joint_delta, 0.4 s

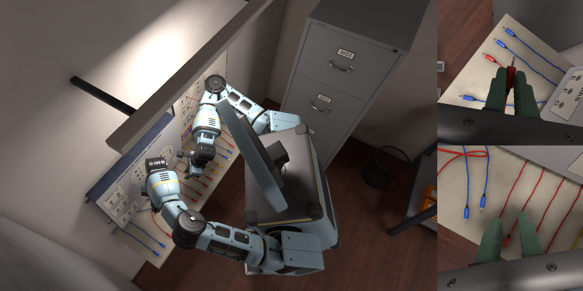R joints 130 42 -107 133 -116 75 -92, 448 -140 166, 44 7 -90, 14 -99 0, 22. L joints 133 -5 -113 65 -82 103 -32, 557 48 208, 6 52 -85, 99 -11 1, 11. Torso joints 399. Base. Camera 290 449 1346, 1 -54 -84, -100 -3 1

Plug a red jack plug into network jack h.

R499500499500499500501500 L599539531589416432203489 B500500500
